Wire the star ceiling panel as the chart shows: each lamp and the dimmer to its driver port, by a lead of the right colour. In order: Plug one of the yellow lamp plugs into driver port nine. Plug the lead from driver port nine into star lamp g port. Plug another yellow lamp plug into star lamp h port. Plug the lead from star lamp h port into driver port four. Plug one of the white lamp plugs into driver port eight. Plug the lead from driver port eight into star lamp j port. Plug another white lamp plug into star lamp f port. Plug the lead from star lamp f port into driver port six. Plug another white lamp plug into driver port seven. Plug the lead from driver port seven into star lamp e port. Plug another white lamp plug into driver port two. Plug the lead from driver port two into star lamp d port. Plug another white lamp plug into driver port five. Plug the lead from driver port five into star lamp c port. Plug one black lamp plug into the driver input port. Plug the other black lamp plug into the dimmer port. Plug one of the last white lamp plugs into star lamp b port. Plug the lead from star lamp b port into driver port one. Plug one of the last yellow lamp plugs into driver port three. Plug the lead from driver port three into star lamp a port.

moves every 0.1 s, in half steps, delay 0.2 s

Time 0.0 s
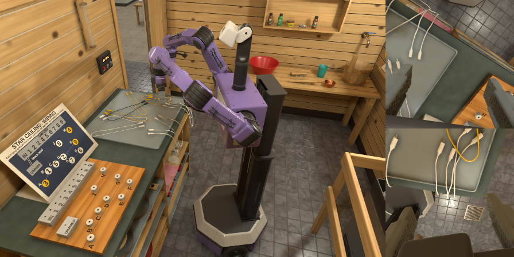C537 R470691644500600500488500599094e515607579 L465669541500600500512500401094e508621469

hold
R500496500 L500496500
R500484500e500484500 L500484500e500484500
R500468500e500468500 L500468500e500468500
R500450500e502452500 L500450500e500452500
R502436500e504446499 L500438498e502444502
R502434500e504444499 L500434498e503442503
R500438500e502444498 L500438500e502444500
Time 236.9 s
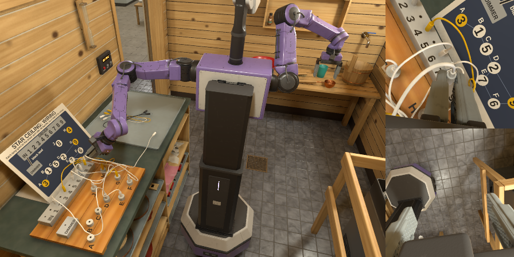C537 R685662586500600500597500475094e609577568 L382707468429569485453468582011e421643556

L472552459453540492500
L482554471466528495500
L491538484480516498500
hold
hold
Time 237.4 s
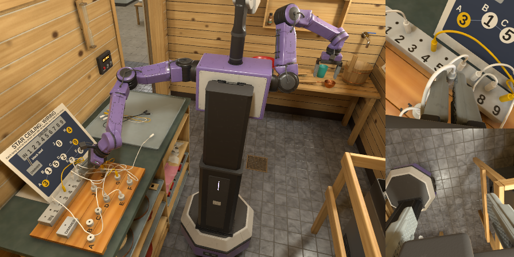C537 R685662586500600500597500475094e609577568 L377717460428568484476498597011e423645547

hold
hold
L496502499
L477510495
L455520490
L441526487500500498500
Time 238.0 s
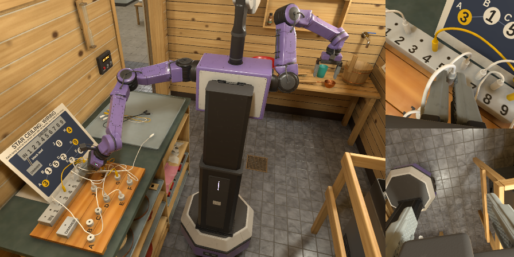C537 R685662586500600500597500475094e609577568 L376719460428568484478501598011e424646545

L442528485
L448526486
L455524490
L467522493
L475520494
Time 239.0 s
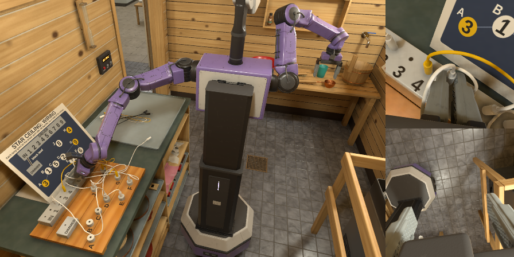C537 R685662586500600500597500475094e609577568 L361728456429568484478501598011e428651535

L500518500502500498500
L500516502502500498500
hold
hold
hold
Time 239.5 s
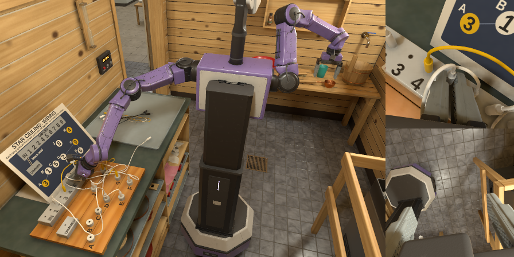C537 R685662586500600500597500475094e609577568 L361730456428568484478500598011e429653533

L500514502
L498518502501500496500
L498526502503500495500
L498530502
L498530502
L498524502501500494500
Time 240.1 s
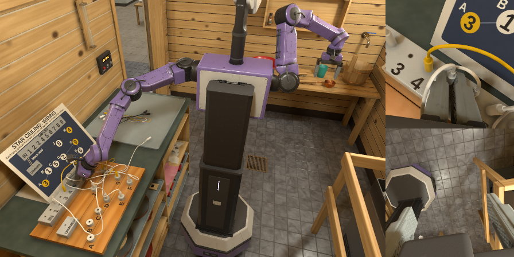C537 R686662587500600500597500475094e609577568 L361731456429568483478500597011e429654533

L498522502501500494500
hold
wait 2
L498512502503500497500
L500504502502500498500
L500500502
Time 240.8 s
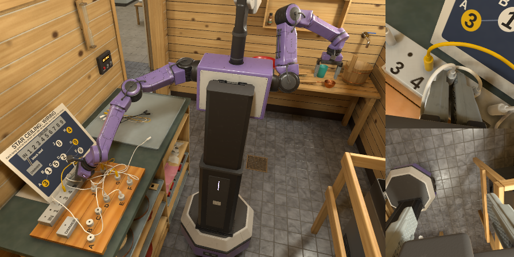C537 R686662587500600500597500475094e609577568 L361731456429568484478501598011e429654532

L500496502500500500500
hold
hold
hold
hold
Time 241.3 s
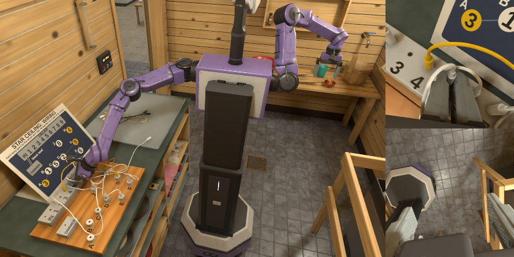C537 R685662586500600500597500475094e609577568 L361731456429569484478500597011e429653533

L500498502
L500500502500500500510
L500502502500500500506
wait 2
L502500500
L516486503
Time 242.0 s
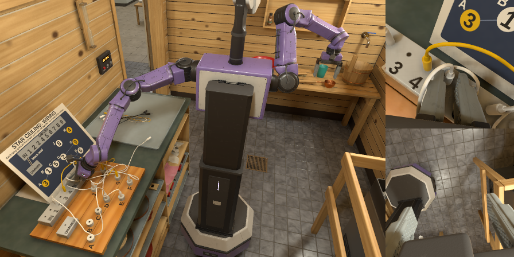C537 R685662586500600500597500475094e609577568 L361731456429569484478500598017e429653533

L531470507
L553450512
L566436515500500500506e476474554
L568434515
L561440513
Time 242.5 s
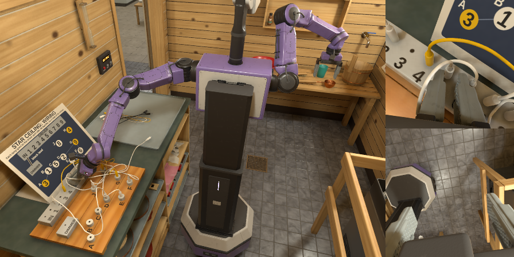C537 R685662586500600500597500475094e609577568 L365728457429569484478500598017e427650537

L541460509
L522478503
hold
hold
hold
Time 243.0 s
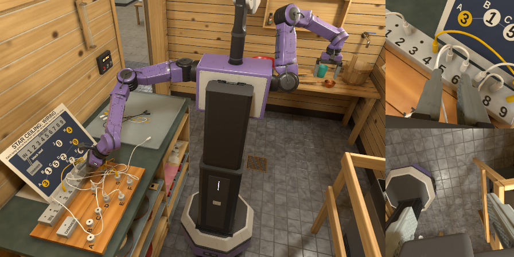C537 R685662586500600500597500475094e609577568 L376717460429569483478501597023e423646546

hold
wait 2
L505484507502500498500
L512464519507498495500
L528434541513494488500
L543416565518492482500
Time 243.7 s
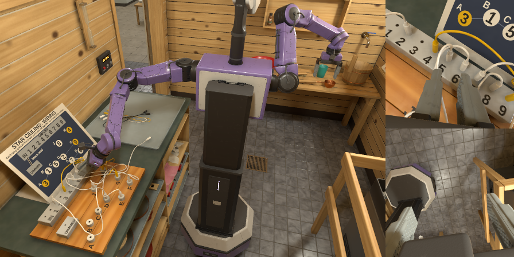C537 R685662586500600500597500475094e609577568 L377716460429569484478500598023e423646546

L560420589524488475500
L574436610532484468500
L584460623535482463500
L588478630536480459500
L590496632536478457500
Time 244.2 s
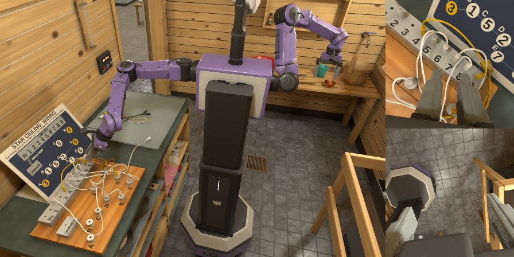C537 R685662586500600500597500475094e609577568 L386702473440579489471491595023e421642561

L590512632534476456500
L585542625530478457500
L579566616527480461500
L579570616525480459500
L582554620526478457500
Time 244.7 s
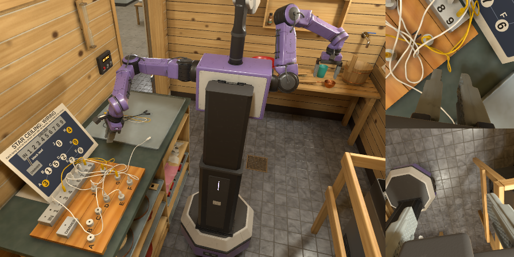C537 R685662586500600500597500475094e609577568 L405703502468595503450480585023e425644585

L589536628524476454500e539498584
L592524633525476452500e545498586
L590530632523476452500e548498580
L587546628520476453500e548502570
L581568616518478455500
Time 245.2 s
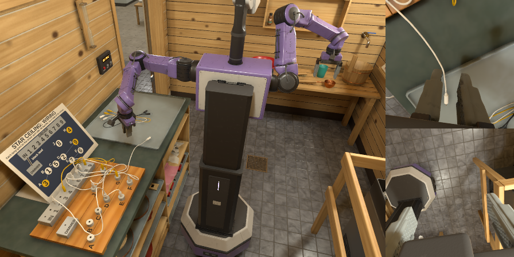C537 R685662586500600500597500475094e609577568 L422713527495599516432485572023e433644602

L572584602515482460500
L553582575511488470500
L532570548506492481500
L515544524
hold
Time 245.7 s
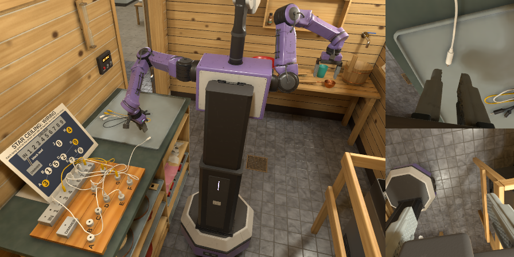C537 R685662586500600500597500475094e609577568 L436725547518595527421497562023e438645610

hold
hold
hold
L502516502510502492500
L503530505520502482500
L503538507530502476500
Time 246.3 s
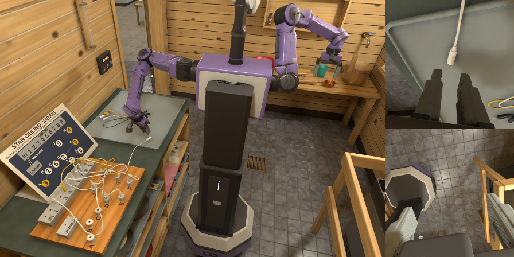C537 R685662586500600500597500475094e609577568 L438731550521593529420500560023e438646610

L503534507532502474500
L503530507530502476500
L503528507527502479500
L503530505522502482500
L503532505517502487500
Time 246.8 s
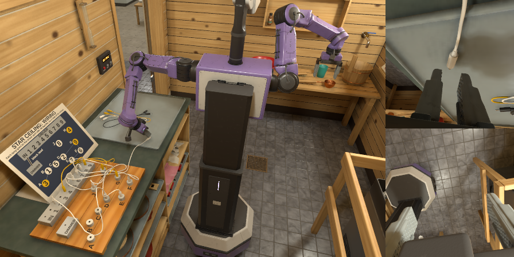C537 R685662586500600500597500475094e609577568 L438737552535582545421500561023e429646596

L502532502510502492500
L500528502
L500518500
hold
hold
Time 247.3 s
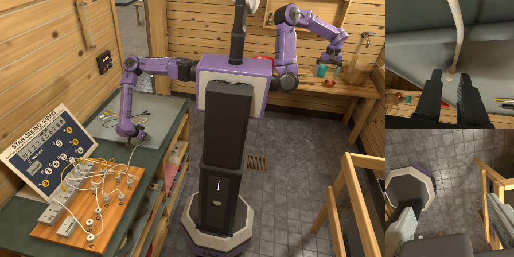C537 R685662586500600500597500475094e609577568 L439744553543573553422500562023e424646583

L500502500500500500477
hold
hold
hold
hold
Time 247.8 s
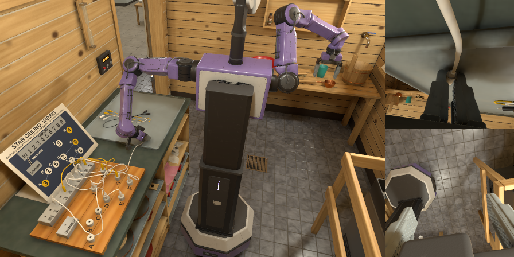C537 R685662586500600500597500475094e609577568 L439745552543573553422500562011e424646583

hold
L500480500
L496454501
L478414505
L456384513
L436368519
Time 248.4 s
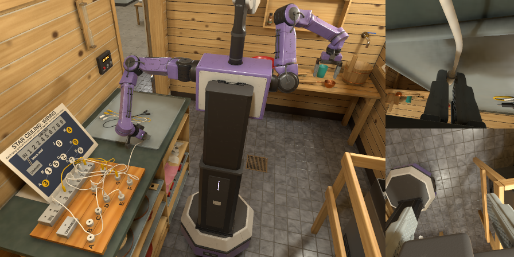C537 R685662586500600500597500475094e609577568 L438741552543573553422500562011e425646585

L426368521
L439400517
L461436512
L482470506
hold
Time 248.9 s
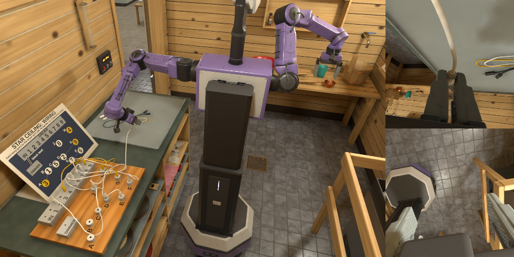C537 R685662586500600500597500475094e609577568 L427717555543574552422501563011e430644598

L498496502
hold
hold
hold
B496500500
B484500500
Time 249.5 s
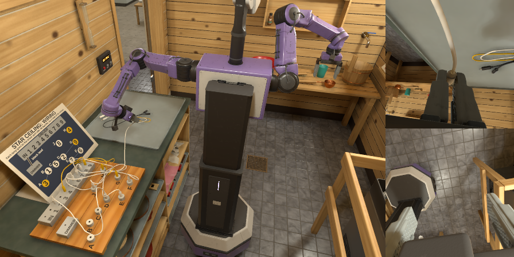C537 R685662586500600500597500475094e609577568 L425714556543573553422500562011e430643599

B468500500
B455500501
B449500501
B450500501
B458500500
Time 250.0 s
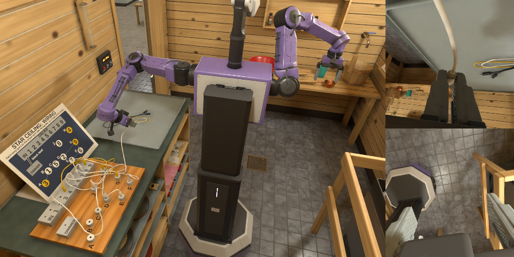C537 R682662573500600500597500475094e606577556 L422714542543573553422500562011e428643587

B472500500
hold
hold
hold
hold
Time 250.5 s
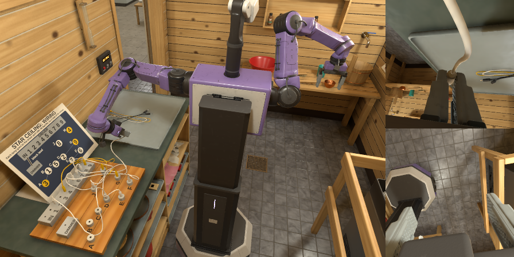C537 R677662557500600500597500476094e601577539 L418714526543573554422500562011e423643569

hold
hold
hold
hold
L500496498500500502500
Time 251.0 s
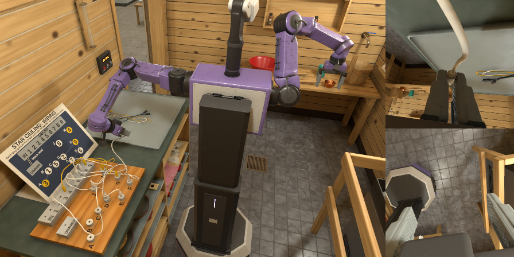C537 R677662557500600500597500476094e601577539 L418714526543573554422500562011e423643570

L501492484498502508500
L501486441492506527500
L500482398486510546500
L501470367479514559500
L501458357476518564500
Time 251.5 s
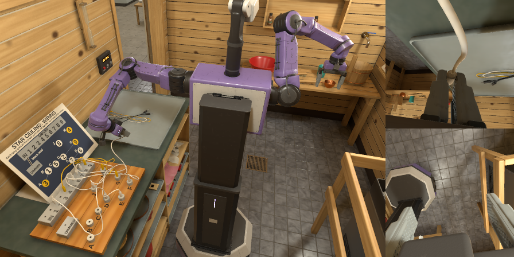C537 R677662558500600500597500476094e601577539 L418713522537577551423495564011e423642569

L500438359472518561500
L500428361473518560500
L501440357468520561500
L500466349465522564500
L500488340461522565500
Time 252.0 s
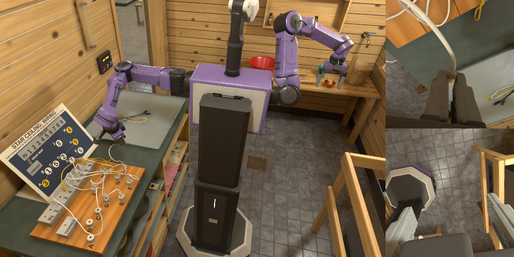C537 R678662558500600500597500476094e601577539 L418702491501595532440475576011e417642556

L501500336459522567500
L502510334455522566500
L501520336451520563500
L500538342450518559500
L500554351451516555500
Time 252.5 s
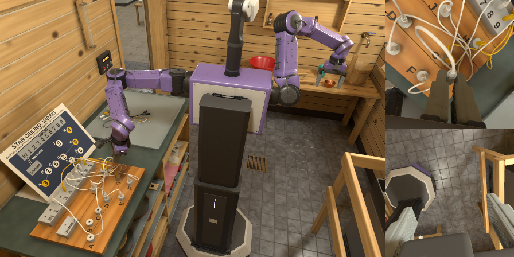C537 R678662558500600500597500476094e601577539 L417701458460591509466476591011e414641532

L501576365454514549500
L501592384460510542500
L500590414470506532500
L502576445479502522500
L500550473
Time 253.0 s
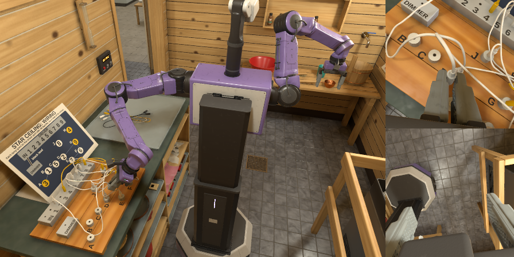C537 R678662557500600500597500476094e601577539 L417714432433574491481494598011e418645511

hold
hold
hold
hold
hold
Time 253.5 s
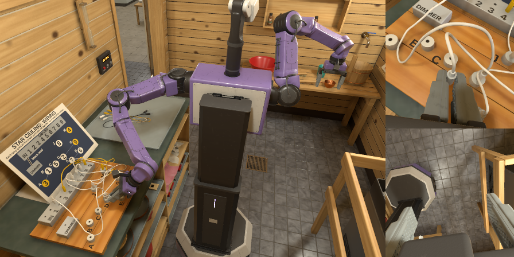C537 R678662558500600500597500476094e601577539 L418722427428568486481500598011e421650503

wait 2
L476500497
L453502492
L437504490
L437506490
L444508492
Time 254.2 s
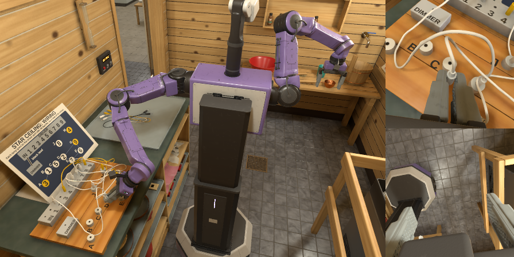C537 R678662558500600500597500476094e601577539 L413722427428568487481500598011e421650503

L454512494500500502500
L468518495
L480524498
L490530498
L496534499
